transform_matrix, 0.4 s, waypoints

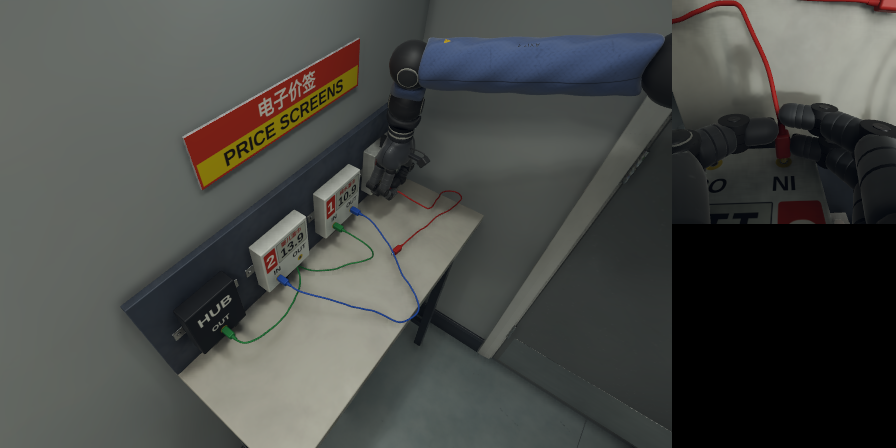R 838 -570 891, 3 0 -100, 2 100 1, 4, tips 0 -17 159, 15 5 160, -15 15 161. Camera 428 76 1597, 46 -48 -75, -73 -69 0
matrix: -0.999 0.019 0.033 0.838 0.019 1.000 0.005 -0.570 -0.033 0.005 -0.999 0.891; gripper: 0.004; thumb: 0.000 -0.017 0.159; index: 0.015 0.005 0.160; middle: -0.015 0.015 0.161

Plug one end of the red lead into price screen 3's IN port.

matrix: -0.999 0.019 0.035 0.841 0.019 1.000 0.004 -0.571 -0.035 0.005 -0.999 0.891; gripper: 0.000; thumb: 0.000 -0.011 0.156; index: 0.015 0.001 0.158; middle: -0.015 0.008 0.157
